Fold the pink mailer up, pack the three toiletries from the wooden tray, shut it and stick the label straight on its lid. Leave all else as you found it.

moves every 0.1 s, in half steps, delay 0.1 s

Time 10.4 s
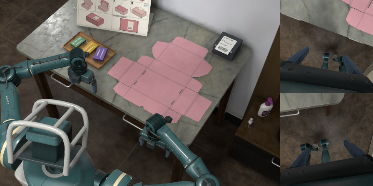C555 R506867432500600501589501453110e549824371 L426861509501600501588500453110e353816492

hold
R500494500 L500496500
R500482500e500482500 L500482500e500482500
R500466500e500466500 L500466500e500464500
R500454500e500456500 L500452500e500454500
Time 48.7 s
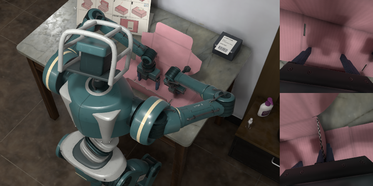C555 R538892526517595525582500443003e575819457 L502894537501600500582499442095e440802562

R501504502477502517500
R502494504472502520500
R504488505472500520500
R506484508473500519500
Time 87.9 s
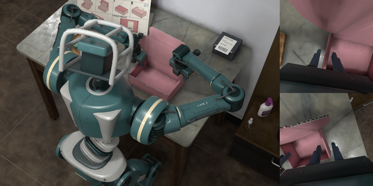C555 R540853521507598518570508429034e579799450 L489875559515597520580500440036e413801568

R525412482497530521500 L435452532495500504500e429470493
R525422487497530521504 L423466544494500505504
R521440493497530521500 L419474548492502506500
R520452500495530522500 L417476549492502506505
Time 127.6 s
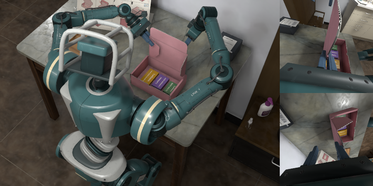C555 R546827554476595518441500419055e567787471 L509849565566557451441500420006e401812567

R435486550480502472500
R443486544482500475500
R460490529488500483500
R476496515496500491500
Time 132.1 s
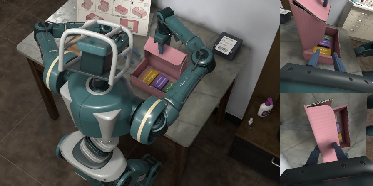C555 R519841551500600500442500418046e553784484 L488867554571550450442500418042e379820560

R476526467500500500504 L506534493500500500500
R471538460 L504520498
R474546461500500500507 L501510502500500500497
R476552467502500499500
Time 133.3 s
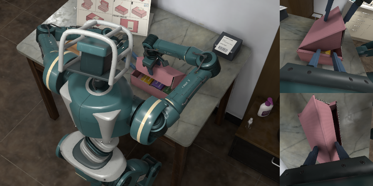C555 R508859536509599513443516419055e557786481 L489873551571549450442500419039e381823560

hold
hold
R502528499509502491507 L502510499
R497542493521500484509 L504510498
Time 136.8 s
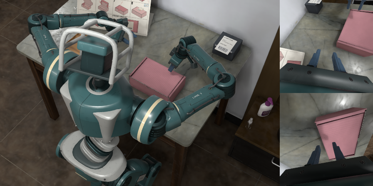C555 R532863544473594518443499418040e573800464 L484860583567574505469534411039e376807560

R586496544516498521500 L514504551529476511500
R552498527510500513500 L514502551529478511500
R518502510 L512504551532478512500
L512504551531478510500
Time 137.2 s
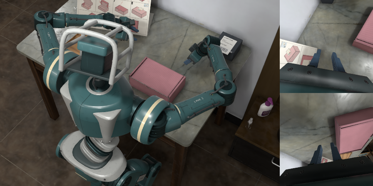C555 R549862552458587528443499418028e574807462 L488861593558575532480551416036e383806563

L514502551531478510500
L514500551531478510500
L515502548531478510500
L513504549529478511500
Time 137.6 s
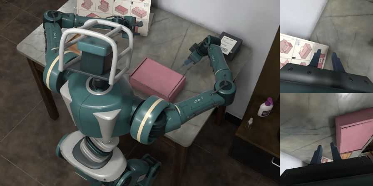C555 R549863552459587528443500418028e574807462 L491862604546569557488568428036e392808566

L513504549530478513500e565512508
L513504549530478513500e566510505
L515502548531478510497e569514502
L514504544528480509497
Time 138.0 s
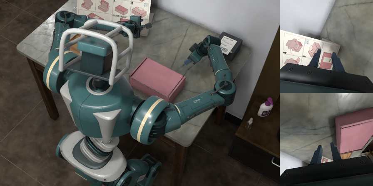C555 R549863552459587528443500418028e574807462 L494862615529557577492582443036e406811568

L510504537524482509500
L507502525516488506500
L504500514508494503500
hold
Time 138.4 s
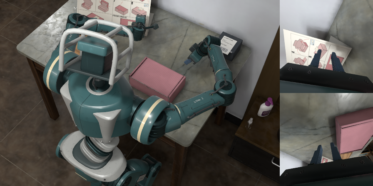C555 R549863552459587528443500418028e574807462 L497863623516544589494590457033e417814567

L500500500503500501500
hold
L502502499500500500500
hold
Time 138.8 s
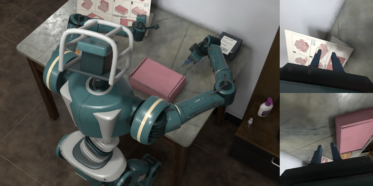C555 R549863552459587528443500418028e574807462 L497863624514542590493591459033e418814567

L500500500
hold
R500498500
L498498501
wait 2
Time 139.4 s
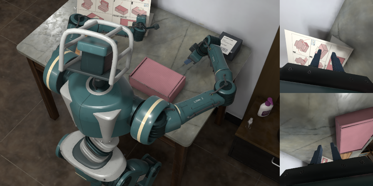C555 R549862552459587528443500418028e574807462 L497863624514542590493591458033e418814567

hold
B500498497
B500493486
R500500500 L501500497 B499486472
B498479458
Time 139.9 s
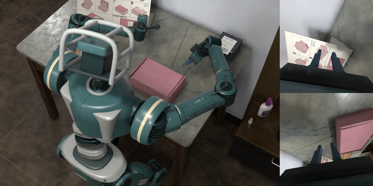C555 R551862550460587529442500419028e575807460 L500863623516542589493591458033e421814567

B498474447
B497470438
B497468434
R499500498 B497467433
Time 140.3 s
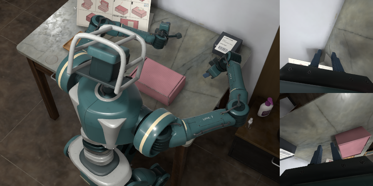C555 R574862527464587535430500429028e583807434 L535863606529542586487591460033e447814563

B497468436
B497472442
B498476451
B499482463
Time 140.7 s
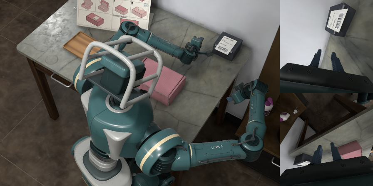C555 R597862492471587541418500443028e588807399 L574863577545542579479591464033e480814552

B499489477
B499496491
hold
hold
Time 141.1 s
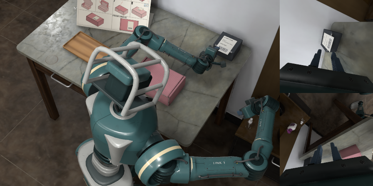C555 R605862477475587543413500450028e588807385 L588863564551542575476591465033e492814546

hold
hold
hold
L503504503
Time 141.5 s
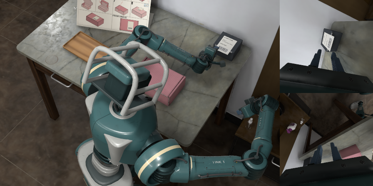C555 R604862478475587543414500450028e588807385 L587863564551542575476591465033e492814546

L519528518
L535552534
L540556543
L539546542
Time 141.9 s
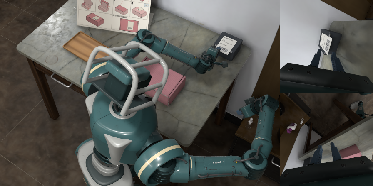C555 R604862478475587543414500450028e588807385 L593870569551542575476591465033e495818543

L533530540
L527516536
L515506524
hold
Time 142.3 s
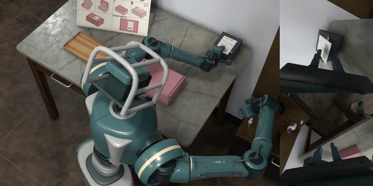C555 R604862477475587543414500450028e588807385 L599876577551542575476591465033e501823537

hold
L500498500500500500490
hold
hold
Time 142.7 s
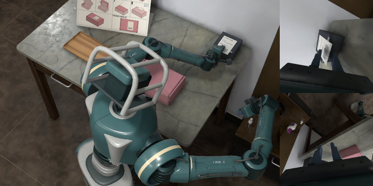C555 R604862477475587543414500450028e588807385 L599876578551542575476591465026e502823537

hold
L500500500500500500488
hold
hold
